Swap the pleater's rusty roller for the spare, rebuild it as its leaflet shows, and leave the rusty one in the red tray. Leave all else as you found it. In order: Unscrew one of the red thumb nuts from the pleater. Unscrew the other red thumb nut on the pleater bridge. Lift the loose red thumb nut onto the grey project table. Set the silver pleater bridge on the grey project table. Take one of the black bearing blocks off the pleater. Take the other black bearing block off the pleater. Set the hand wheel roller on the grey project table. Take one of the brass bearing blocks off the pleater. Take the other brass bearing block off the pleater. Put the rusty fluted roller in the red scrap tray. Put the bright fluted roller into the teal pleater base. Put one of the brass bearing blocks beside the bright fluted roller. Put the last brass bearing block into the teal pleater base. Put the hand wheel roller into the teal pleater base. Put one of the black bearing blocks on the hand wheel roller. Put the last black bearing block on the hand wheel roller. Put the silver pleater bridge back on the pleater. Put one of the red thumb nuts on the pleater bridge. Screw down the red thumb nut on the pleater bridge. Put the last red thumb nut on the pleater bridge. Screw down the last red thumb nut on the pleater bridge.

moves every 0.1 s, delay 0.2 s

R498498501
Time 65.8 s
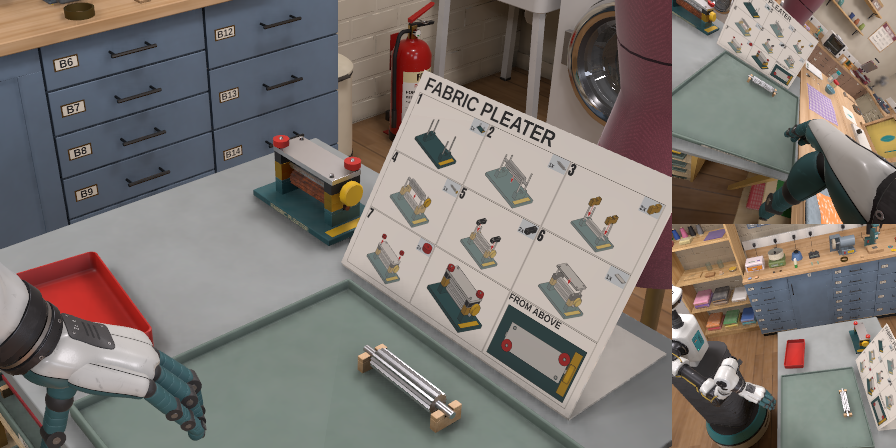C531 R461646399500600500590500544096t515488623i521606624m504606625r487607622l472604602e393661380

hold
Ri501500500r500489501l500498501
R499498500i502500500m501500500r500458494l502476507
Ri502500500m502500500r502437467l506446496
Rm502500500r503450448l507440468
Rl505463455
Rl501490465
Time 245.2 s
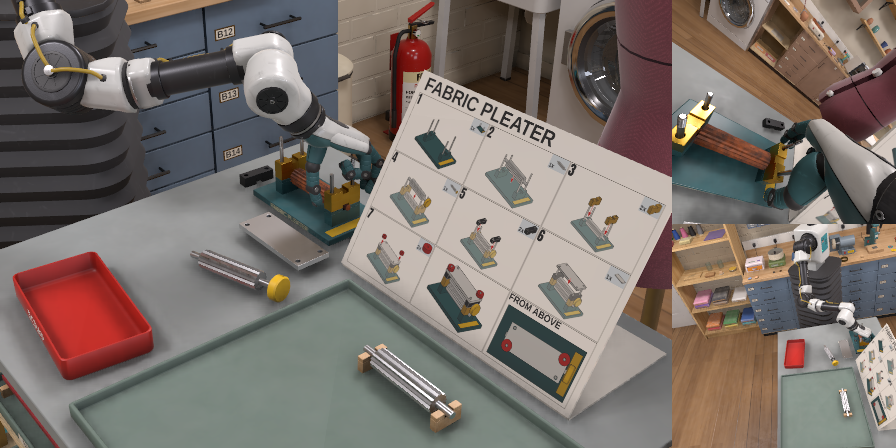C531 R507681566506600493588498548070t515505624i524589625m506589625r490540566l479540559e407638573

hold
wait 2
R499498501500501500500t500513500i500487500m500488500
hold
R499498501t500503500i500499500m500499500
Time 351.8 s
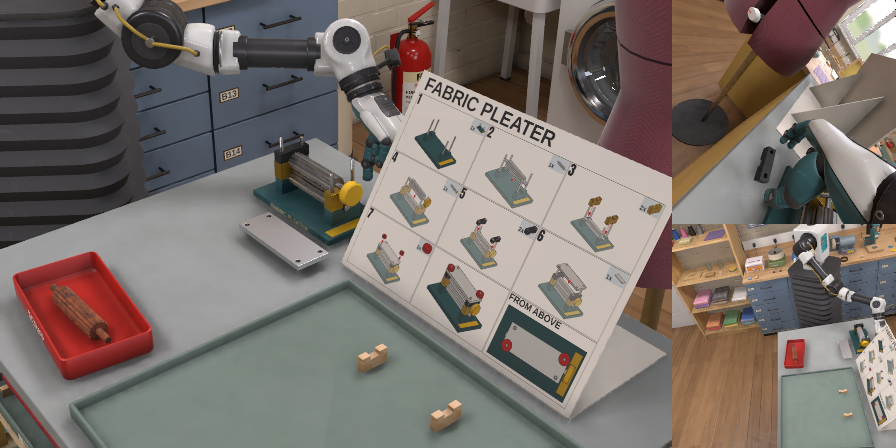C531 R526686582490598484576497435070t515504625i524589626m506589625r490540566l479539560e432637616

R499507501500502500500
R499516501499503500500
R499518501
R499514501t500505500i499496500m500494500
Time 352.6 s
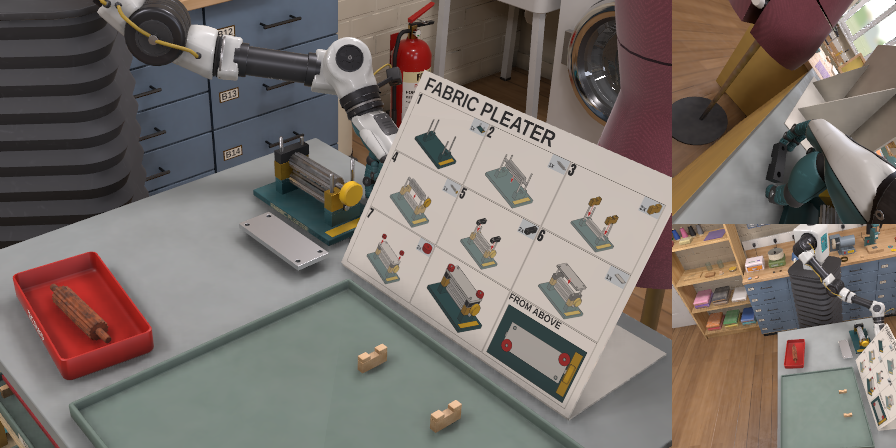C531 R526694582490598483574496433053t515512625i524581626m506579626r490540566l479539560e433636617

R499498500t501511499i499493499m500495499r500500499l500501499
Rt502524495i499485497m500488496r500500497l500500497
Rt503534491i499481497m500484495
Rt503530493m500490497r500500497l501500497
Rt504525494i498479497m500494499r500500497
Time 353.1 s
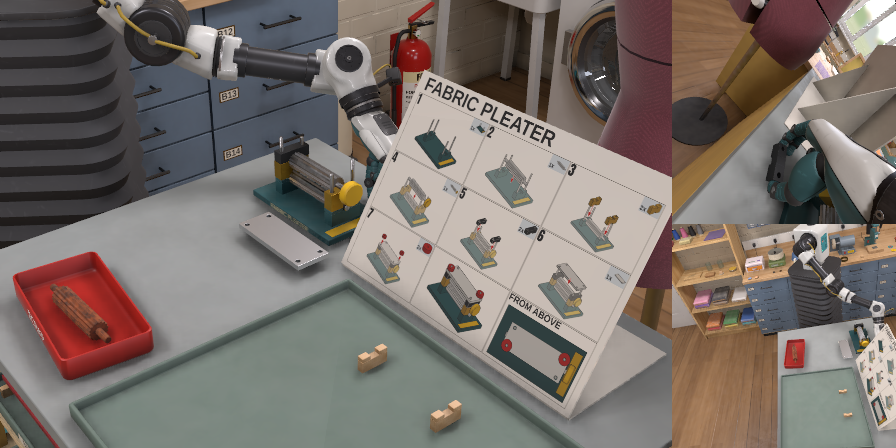C531 R526694582490598483574496433046t514516624i524581625m506572624r490540565l479539558e433636617

Rt505515498i497481498m500501502l501501498
R499496501t505507499i497485498m500505502r500500497l500500498
R499486501t504504500i497487499m500507503l500500498
R499474501t502503500i498488499m500506502r500501497l500500498
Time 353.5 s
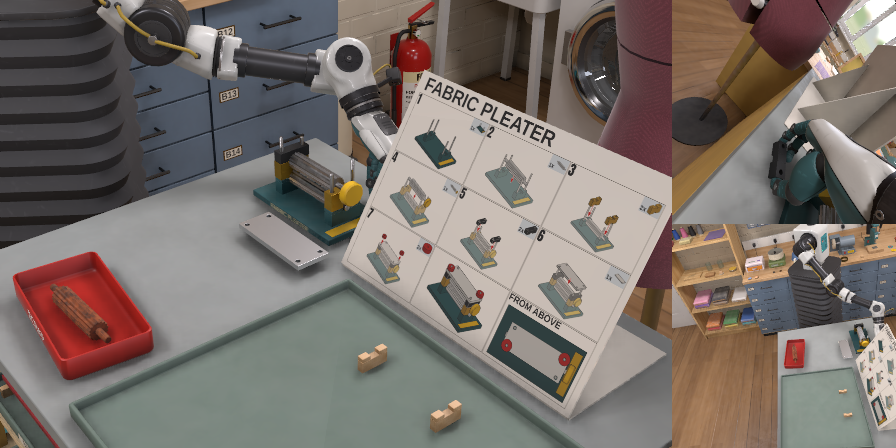C531 R526694582490598483574496433038t513520624i525584626m506562622r490540561l479539555e433636617

R499459501t501504499i499491499m500505501l500501498
R498448501t501504499r500502499l500501499
R497446500500497500500i500494500r500501501l500501501
R495452498500493500500t501509500i500493500r500500502l500500502
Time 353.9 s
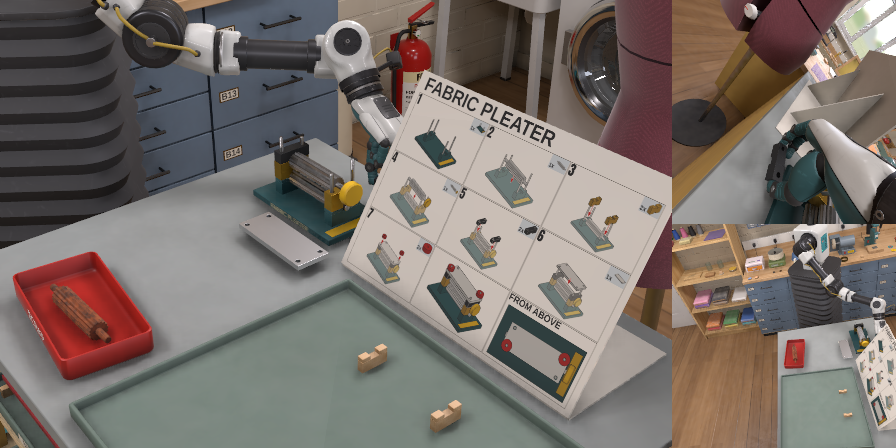C531 R526681582491598483574496433047t516514624i523580625m506571624r490541558l479540552e432637617

R492467495500488500500t501514499i499490500m500497500
R490482493501484501500t501520497i499487498m500494498r500501499l500500499
R485491489501478501500t501517497m500495499l500501498
R482493487501471499500t502513498i499488498m500499499r500501498
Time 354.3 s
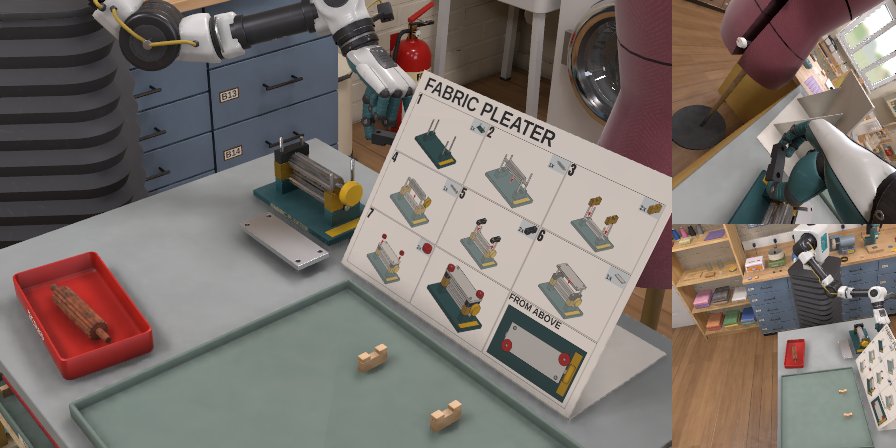C531 R524664580493598482582496443045t515515625i524581626m506570624r490541559l478540554e430639612

R478496484501464499500t502508499i498489499m500503501r499501498l500501499
R476497482501460500500t502505499i498491499m500504501
R477497483501462500500t502504500m500504502r499500500l501500500
R479497485502466500500m500502501r500499501l501499501
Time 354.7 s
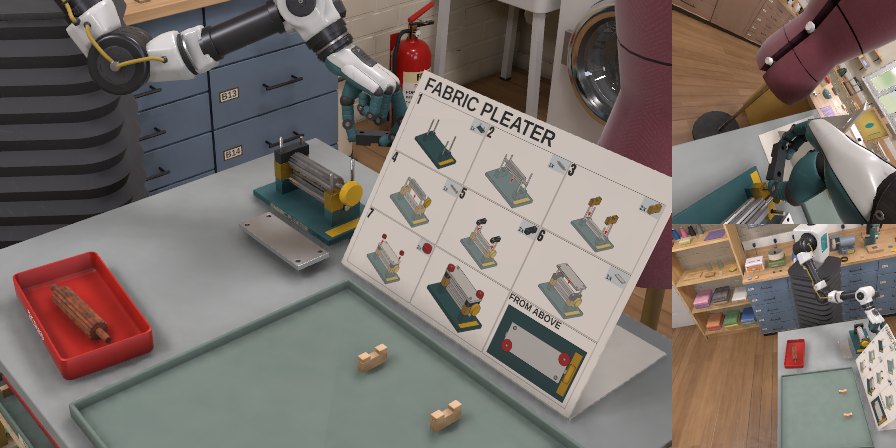C531 R518663575500598482597496478044t515516624i524581626m506568623r490543557l478541552e420643599

R483498488502472500500t501510499i499490499m500499500
R487498491502478500500t501513498m500498499
R491498494502485500500t501514498m500498499r500501499l500501499
R494498496501491500500r500501498
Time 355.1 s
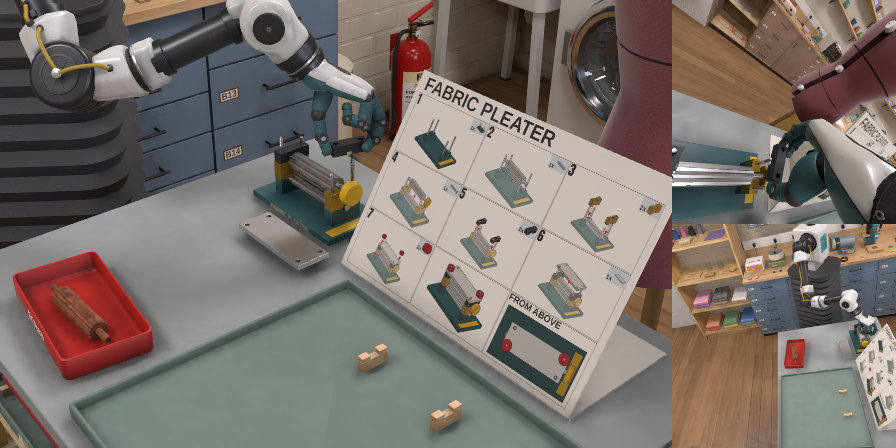C531 R509662567509599485594497533046t516514624i523580625m506570625r490542558l478541553e406637572

R496499498501495500500t501511499
Rt501510499i500490499l500500499
hold
Rt501509499m500501500
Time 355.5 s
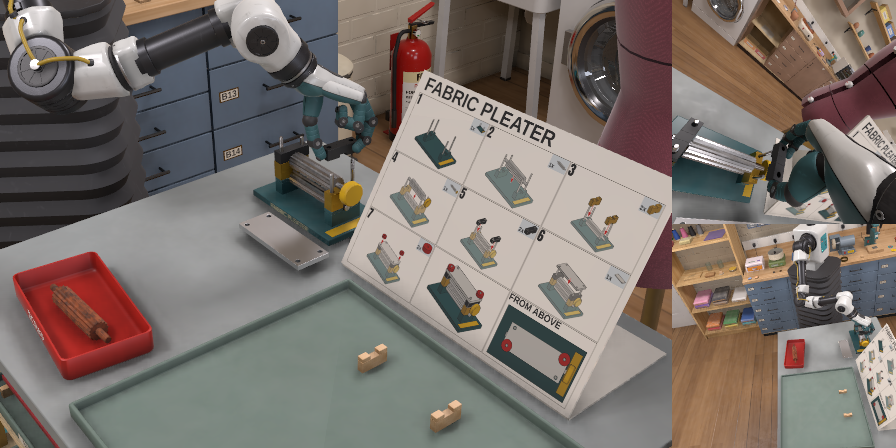C531 R507662566511599488589496544045t515515624i523581625m506569624r490543556l478542551e404634567

Ri499491499
Rt501508499
hold
Rt501509499i499490499
Rt501511499m500499500
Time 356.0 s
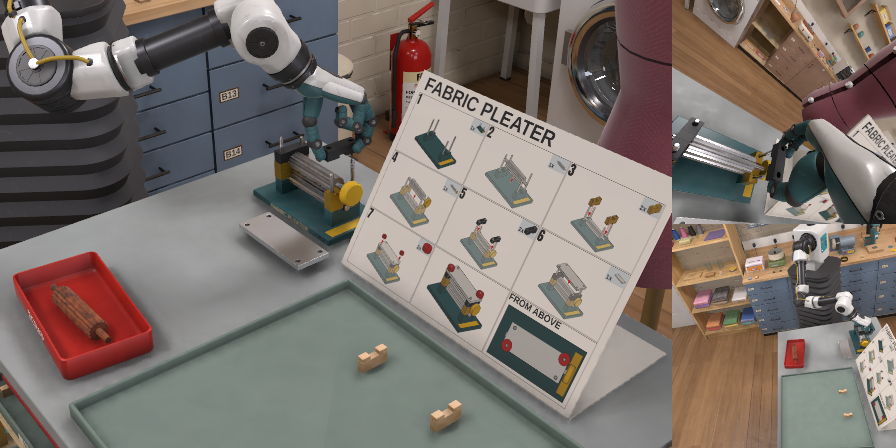C531 R507662566510599488590496544046t515514624i524580625m506570624r490543556l478542551e404634567

Rt501512499
Ri498490499
Rt502510499
R499499501t502509499i499491499m500501500
Rt502508499
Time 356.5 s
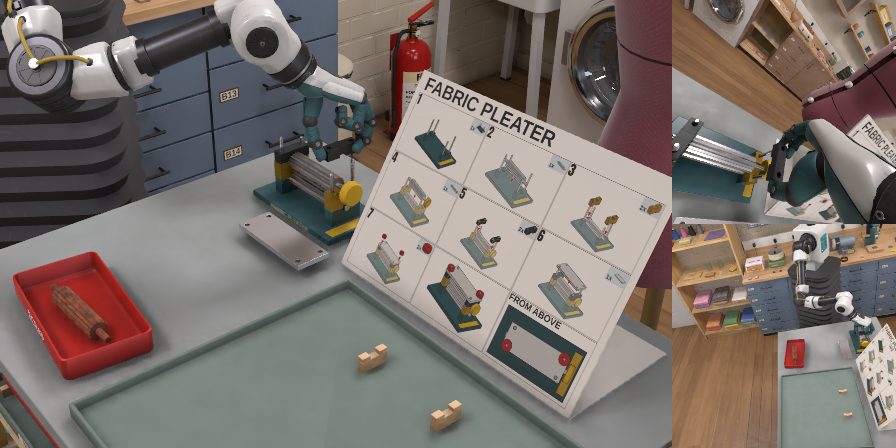C531 R507662566510599488590496544045t515515624i524581625m506569624r490543556l478542551e404634567

Rl501500501
R500499502t501509499
Rt501511499i499490499m500499500
Rt501512499
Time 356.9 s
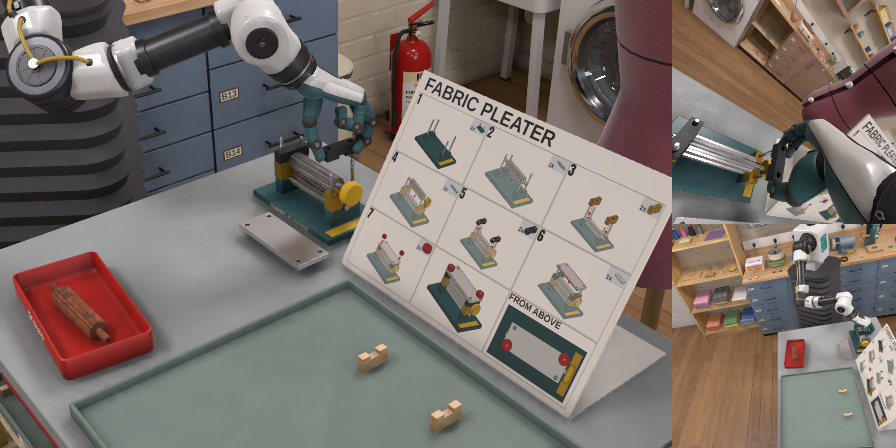C531 R507663566510599488590496544046t515514624i524580625m506570624r490543556l478542551e404634567

R500500501499499500500
R501504501498497500500t502511499l500500499
R501507501t502509499i499491499m500501500
R500507502t502508499
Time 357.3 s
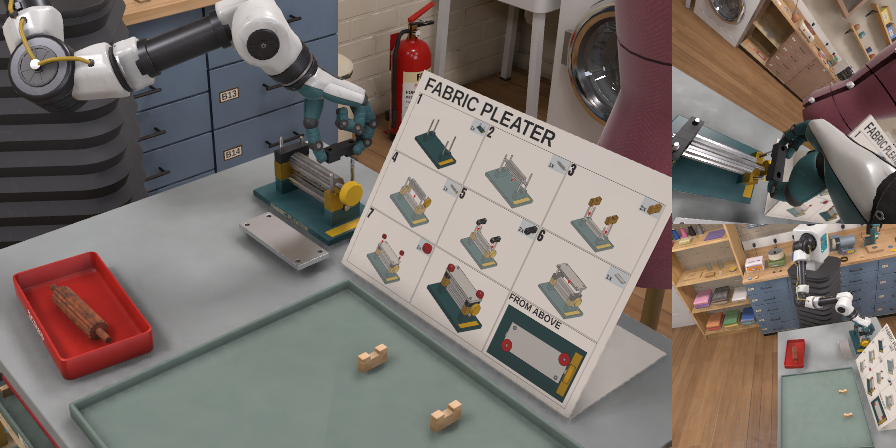C531 R507663566511599488589496545045t515515624i524581625m506569624r490543556l478542551e404634568

R499505502500499500500t502507500i499492500m500502501r500500501l501500501
hold
Rt501510499i499490499m500499500
R499498501t501509499i499491499m500499500
